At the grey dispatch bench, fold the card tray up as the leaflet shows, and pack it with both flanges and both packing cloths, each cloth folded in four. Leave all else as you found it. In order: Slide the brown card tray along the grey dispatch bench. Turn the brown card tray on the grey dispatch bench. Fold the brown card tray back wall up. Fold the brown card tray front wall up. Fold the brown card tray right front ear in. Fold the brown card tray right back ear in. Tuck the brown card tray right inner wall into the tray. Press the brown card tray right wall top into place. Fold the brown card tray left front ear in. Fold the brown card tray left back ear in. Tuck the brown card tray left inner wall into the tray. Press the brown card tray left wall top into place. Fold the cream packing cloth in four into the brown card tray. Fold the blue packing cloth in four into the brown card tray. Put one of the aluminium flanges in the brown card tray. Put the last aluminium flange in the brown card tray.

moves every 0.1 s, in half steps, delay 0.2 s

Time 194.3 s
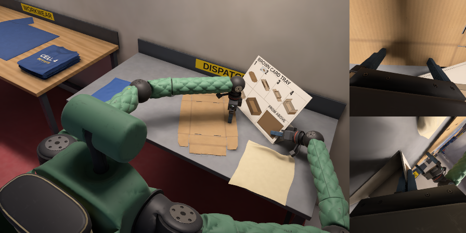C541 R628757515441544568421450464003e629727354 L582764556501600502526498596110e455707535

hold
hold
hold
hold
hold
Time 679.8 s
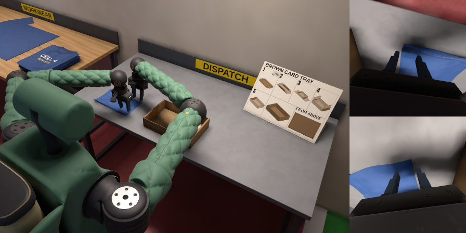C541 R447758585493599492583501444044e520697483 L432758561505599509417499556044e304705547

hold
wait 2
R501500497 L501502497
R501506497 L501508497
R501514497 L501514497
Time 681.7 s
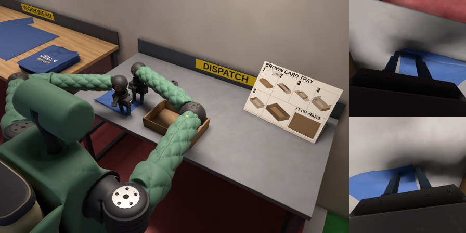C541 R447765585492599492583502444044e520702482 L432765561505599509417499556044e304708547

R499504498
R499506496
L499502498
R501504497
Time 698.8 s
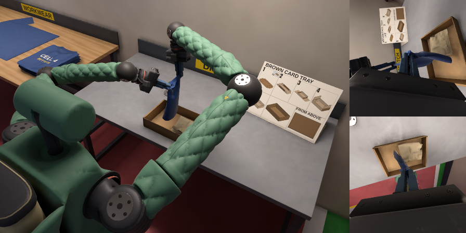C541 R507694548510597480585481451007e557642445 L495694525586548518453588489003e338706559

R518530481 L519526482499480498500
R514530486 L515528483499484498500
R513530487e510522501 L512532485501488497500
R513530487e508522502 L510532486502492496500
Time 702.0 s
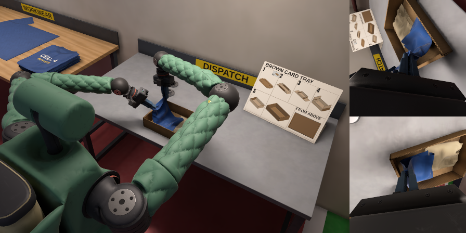C541 R489740564509598481580481444007e546665465 L475739541577564500437577511003e307706549

R494504499 Le509492506
L499498498
R501496497
hold
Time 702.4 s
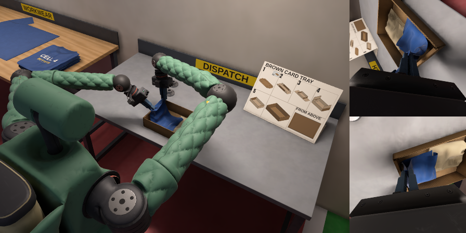C541 R487742565509598481580481444007e544667466 L473742542571570493432571518003e308704550

hold
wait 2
R496496501501500502500 L497496499501502502500
R491494504 L494494502501504502500
R487492509502498503500e480508516 L489492505501504502500
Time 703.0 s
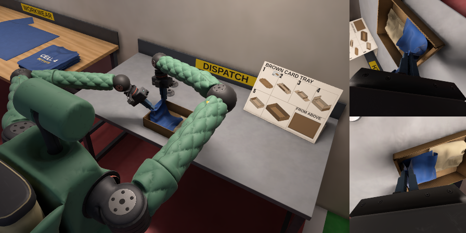C541 R487742565509598481580481444007e544667466 L473742542571570493432571518003e308703550

R485492510502498503500 L486492507499506503500
R483492511502498503500 L485492510501506504500
R483494511 L485494510501506504500
R483494511501498502500 L484494508501506504500
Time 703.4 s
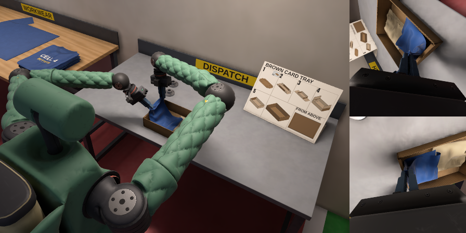C541 R484741567508598482581483444007e542666467 L471741544570571491432570520003e307703549

R481494511500496500500 L482494509499506506500
R482494509500496500500 L484494508499506506500
R482494509500496500500 L486496507499504506500
R486496507 L489496505501504504500
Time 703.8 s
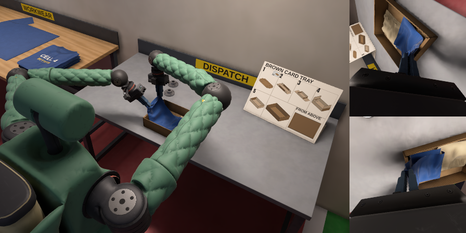C541 R480741570507598482582485446007e539667470 L467740546567573488430568523003e305702548

R491496504500498500500 L493496504
L496496501
L499496498498500501500
R501496497501500502500
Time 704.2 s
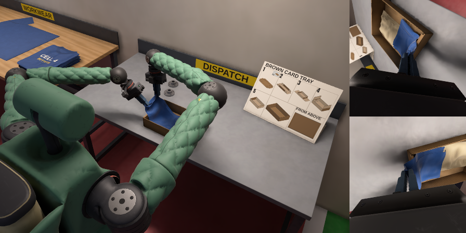C541 R477741572507598482584484447007e536668472 L465740548565575486429566525003e304701548

hold
L501498497
hold
hold
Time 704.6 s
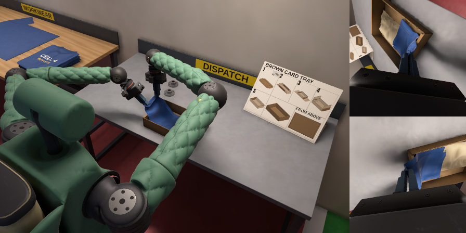C541 R477741572507598482584485448007e536668472 L465740548564575485429566524003e304701548

R496496501500498500500 L499496498498498501500
R491496501e477506516 L497496499497494502500
R488496501498498501500 L496496498495494503500
R488496501498496501500 L498498497495494503500
R489498502498496501500 L498498497495492503500
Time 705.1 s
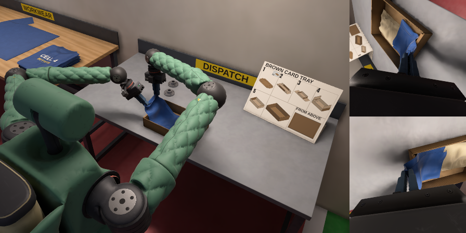C541 R476741573507598482584485448007e535668473 L464740549564575485428566522003e303701548

R489498502 L497496499494492502500
L499496498
R499496498
hold
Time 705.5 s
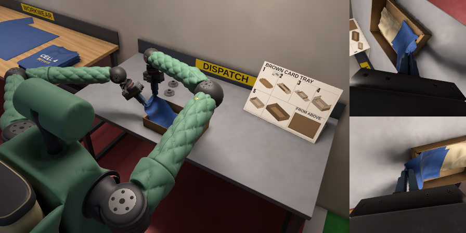C541 R474741574507598481585485450007e533668474 L464740549564576485426565515003e303701548

R501496497
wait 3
R507496493 L506496491503504501500
R515496487 L513496487504510499500
R524496482 L521498481507514500500
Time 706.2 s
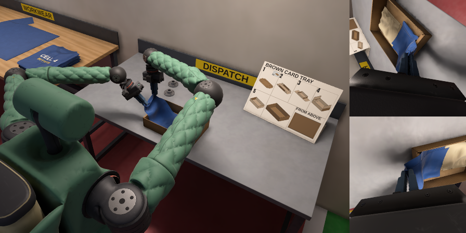C541 R473741574507598481585485450007e532668474 L463740549564575485426566514003e303701548

R526498478502500499500 L525500476508516502500
R528498477e515504490 L527500475508516504500e541500518
R530498477502502499500e517504489 L525500476509516506500
R528498477502504499500e516510492 L523502477511516509500
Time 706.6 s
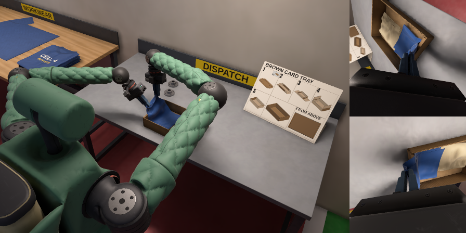C541 R478741571507598482585485450007e537668471 L467740546562576483428565524003e307702550

R528502477502506499500e518512491 L522506478512514514500
R528504477500506500500e514512493 L523508477512512514500
R528508477500506500500e515510490 L522510478510512515500
R526508478502506499500e514516493 L521512481510512515500
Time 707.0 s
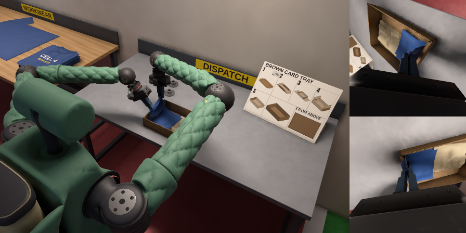C541 R484741566507598483584485448007e543667467 L472741542555581482427558537003e316700553

R525508481e514518493 L521512481510512515500
R524514479501502502500e514518493 L520516479510510515500
R524516479501502502500 L519518482510508515500
R523516480500502500500 L518518483509506513500
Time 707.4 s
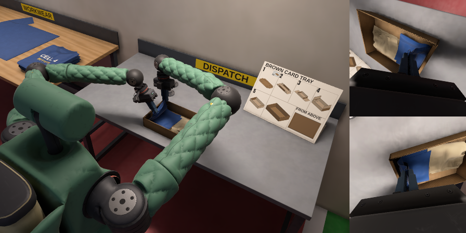C541 R489744562507598483582484445007e548667463 L477745538545588484425547547003e327698557

R523518480 L518518483509504513500
R519520482 L518520483509502513500
R520522484 L516522484508500512500
R520522484 L514522486509500511500
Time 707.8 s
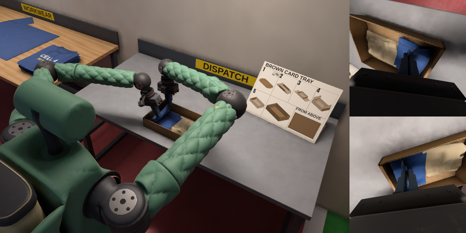C541 R494748558506598483581485444007e553669459 L481749535535593488423536553003e337697560

R519524485 L514522486507500510500
R515522487 L514518488507500510500
R513522487e501518502 L512518489507500510500
R511520488 L509518489506500508500
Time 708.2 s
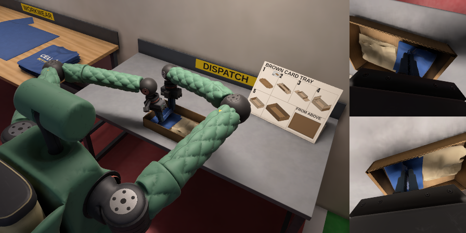C541 R499754555506598483581485444007e557672457 L484754532528596494421526555003e346697561

R511518488 L508518490506500508500
R511518491501500502500 L507516493506500508500
R509516492502500503500 L507516493506500508500
R507514493502500503500 L506514491506500508500
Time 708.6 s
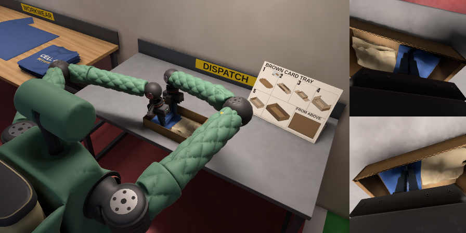C541 R501759553506598483581485444007e558674455 L487759530521598498419519556003e353698562

R506512494505500504500 L506510494506500506500
R502508496 L502506496505500504500e516498502
R502504496502500503500 L501502497502500503500
L501500497
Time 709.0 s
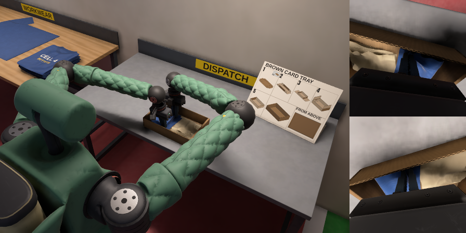C541 R503762552504599485582488443007e561676453 L488763529516599502418512557003e358698562

hold
R499496498 L501498497
hold
R501496497500500500509 L501496497500500500513
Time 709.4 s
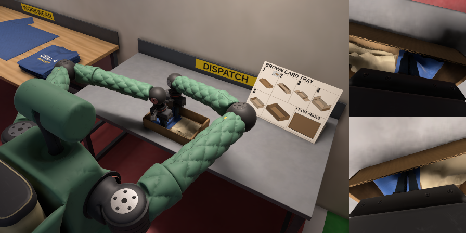C541 R503763552502599485582490443007e562677452 L488763529515599503418511557003e359697562

R504496495 L504496495
R507494493501500502523 L507494493500500500527
R511492491 L511494491501500502500
R512490489502500503514 L512492489502500503514
R512490489503500505500 L512490489503500505500
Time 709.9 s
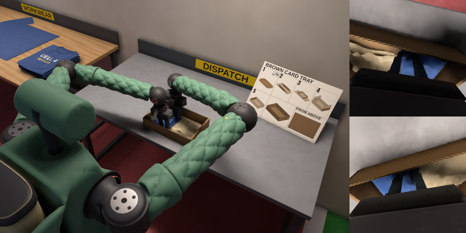C541 R504763551502599486582490443030e562677452 L489763529515599502418511557030e360697562

R512490489503502505500 L512488489503500505500
R507484493502500503500e502502499 L509484492502500503500
R504476495502500503500 L502476496502500503500
R501460497502500503500 L499460498502500503500
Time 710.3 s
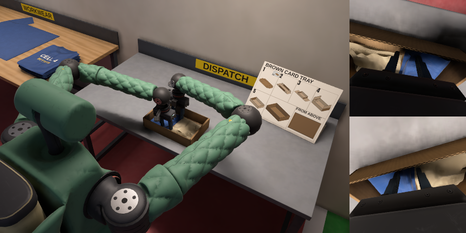C541 R506761550499599487582494443044e566678448 L492761527512599504418507557044e365696562

R501446497503500505500 L499446496503500505500
R499434498e499484498 L499434496503500505500
R496432498502500503500e496480501 L499432498502500503500e511464502
R492436503503500505500e495486503 L494438502502500503500
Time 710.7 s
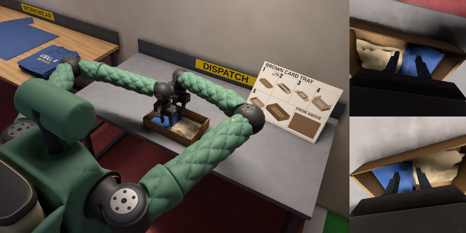C541 R507753550496599489582497443044e567674446 L491753527509599506418504557044e367691562

R492450503e495492503 L492450503503500505500
R496472501501500502500 L496472501
R500488500 L500488500
hold
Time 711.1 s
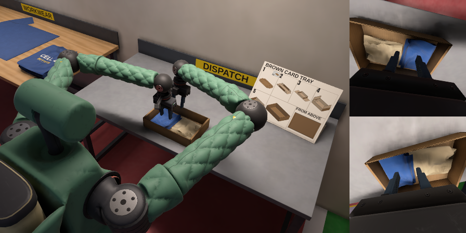C541 R505741550494599491582500443044e568669444 L490741528506599508418501557044e367683562

hold
R502496499503500498500 L483494507498500501500
R503494505507500496503 L463492520495500503504
R503492512508502494500 L445490532493498504500
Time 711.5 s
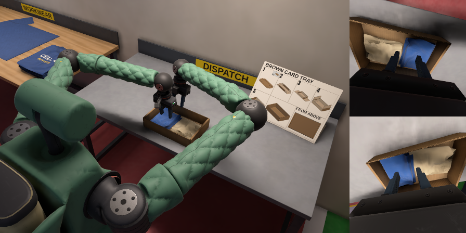C541 R505741551494599491582500443044e567668444 L490741528506600508418500557044e367682562

R504494517508502494500 L434488542493498507506
R506496523508500494500 L429488548493498507500e433506497
R505496526508500494500 L430490550494498506500e433500494
R505496528 L431494551495498503500
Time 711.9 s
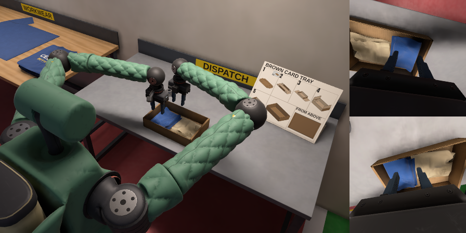C541 R506740554498600497582500442047e567667444 L478739536502600503417500556050e356683562

R502498528502502499503 L434496552498500501503
R500496536e471514536 L439494556
R496500544502502499505e464516543 L439496560501500502500
R490502553e454518553 L441498563
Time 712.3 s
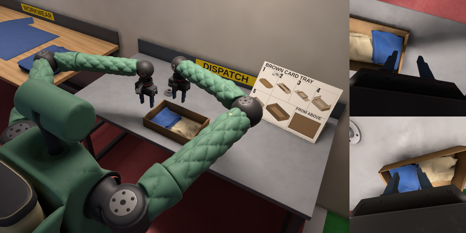C541 R507740561500600500581500442048e564667448 L463738548500600500417500556053e339683560

R487502557e449524556 L444498567500500500504
R484502562501502502500e444526557 L446496570
R483502564501502502503e436524562 L450496572
R483504564502502499500 L456496571
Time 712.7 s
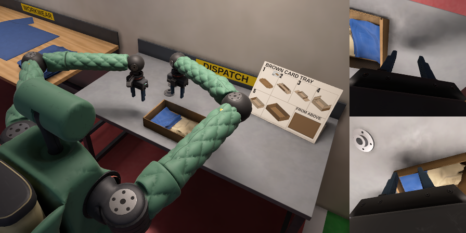C541 R504741573500600500581500441052e557669456 L450738563500600500417500556057e326684557

R483504564502502499500 L457496572
R482506560 L460496573
R484506554502502499500 L466496571e493502497
R484512552e423534554 L474496573e505500504
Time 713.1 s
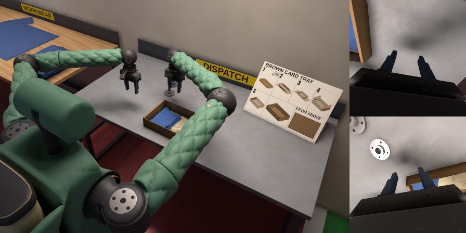C541 R501742588500600500580500440055e545672467 L440738579500600500417500556057e317685554

R486518551500502500503e419534552 L479496577e514504503
R485520549 L484498580
R483526547 L488502583
R484528544502502499500 L494500581
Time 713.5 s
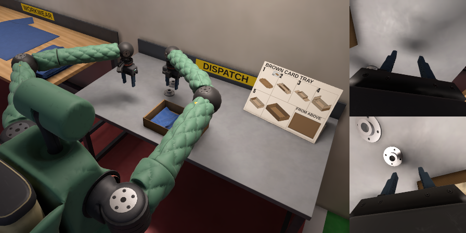C541 R497746600500600499579500439056e532676476 L435738596500600500417500556057e315684553

R487528538 L500500575
R490520528 L503498558
R491514518 L503496544
R496506508 L502496521
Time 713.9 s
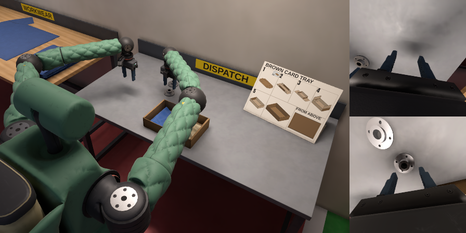C541 R494753610500600499578500438058e518683483 L433740613500600499417500556057e319685555

Le518500505
Re461518514 L501496497
Le519502507
hold
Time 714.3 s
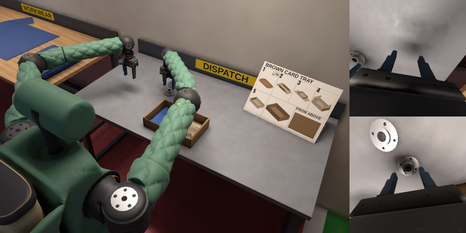C541 R493755612500600500578500438058e513686486 L433740618500600500417500556057e322685556

hold
hold
hold
L501494494
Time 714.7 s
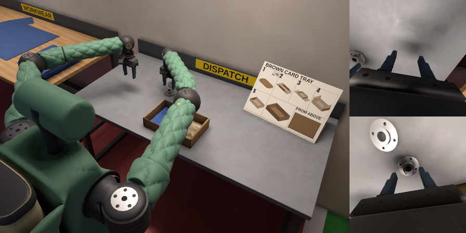C541 R493754612500600500578500438058e513686486 L434740618500600500417500556057e322684556

L502494496
hold
hold
hold
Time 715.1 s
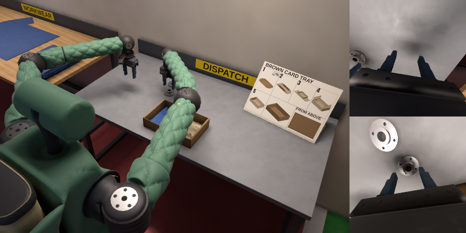C541 R493754612500600500578500438058e513686486 L434739618500600500417500556057e322684556

R499502496
R499510496501500502496
R501518494
R502524496500500500493
R502526496
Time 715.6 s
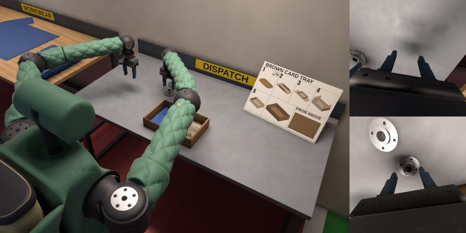C541 R493756612499600500578501438058e513686486 L434739618500600500417500556057e322684556

R499524496
R501518494
R501512494
hold
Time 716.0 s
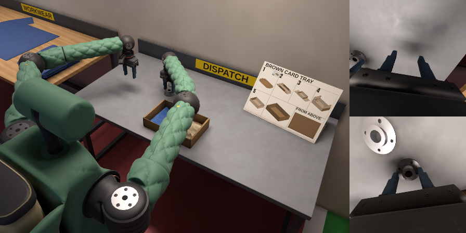C541 R493762612500600500578500438051e512690486 L434740618500600500417500556057e322684556

hold
R499496496500500500460
R499496496500500500460
R499496496502500499460
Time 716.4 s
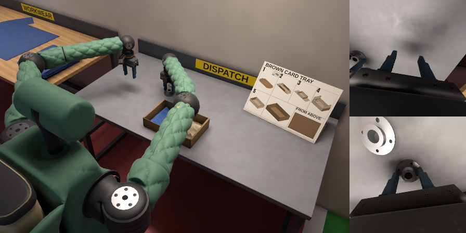C541 R493764612500600500578500438051e512692486 L434739618500600500417500556057e322684556

R501496494502500499460e461512517
hold
hold
hold
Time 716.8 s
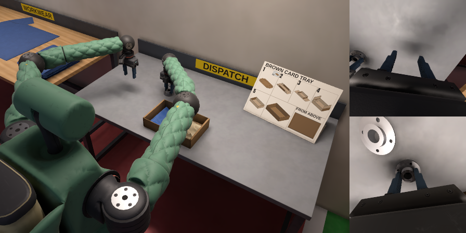C541 R493764612500600500578500438032e512691486 L434739618500600500417500556057e322684556

hold
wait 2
R501486494
R500476493
R500470493
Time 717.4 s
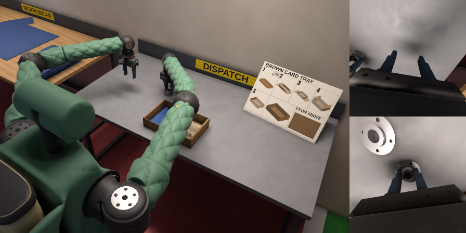C541 R493764612500600500578500438032e512690486 L434739618500600500417500556057e322684556

R500468493
R500468493
R500472493
R500482493
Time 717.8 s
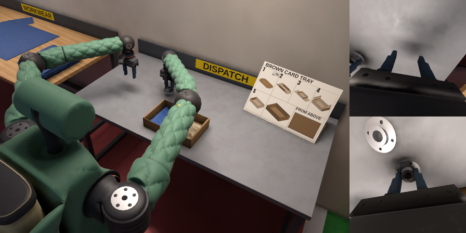C541 R493758612500600500578500438032e513688485 L434739618500600500417500556057e322684556

hold
hold
hold
R501476487500504500500 L502496499
R504454478500506500500 L504496499
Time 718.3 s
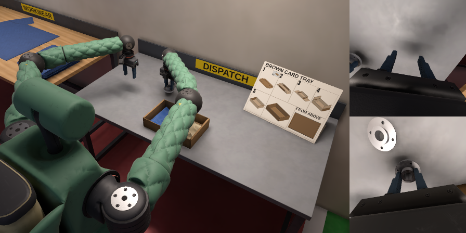C541 R493756611500600500578500438032e514686485 L434739618500600500417500556057e322684556

R510436464501508502500e520474491 L509494503
R510436454501510502500e532468483 L512494507
R515450447500514500500e537474480 L516496509
R516470441498516501500 L518500509
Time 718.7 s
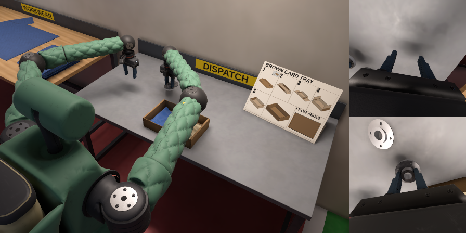C541 R494748607500600501576500435032e521680482 L435739618500600500417500556057e324684556

R519484434498516501500 L521500513
R523490429498516501500 L523498513
R525490423500518500500e556494462 L529498514
R526490420500518500500e554488459 L536498514
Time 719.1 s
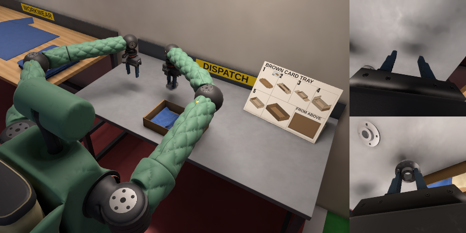C541 R497741596500600501569501427032e535673473 L438740621500600500417500556057e328684557

R526490417498518501500 L544500516
R528494416498520501500 L554502517
R530496415500520500500 L563504518
R529496418500520500500e548498453 L567504518
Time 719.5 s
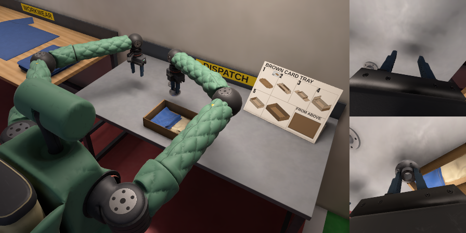C541 R503740579500600501558501419032e551668461 L446740625500600500417500556057e337685560

R528496416498522501500e546494450 L569504516
R525496416498524501500e543498452 L568504515
R526498410500526500500e545498446 L568506515
R528500409500526500500e544502444 L567508513
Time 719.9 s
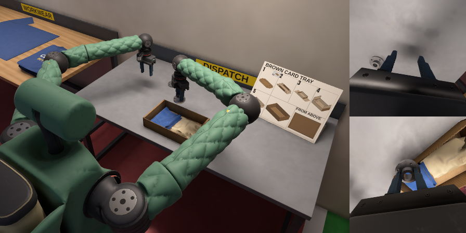C541 R509740562500600501545501411032e564665448 L460742629500600500417500556057e352685562

R526504410498526501500e541504443 L563510511
R525504416498526501500e536504447 L562510509
R521504431498522501500e527506461 L558510507
R515508447499516498500 L555514507
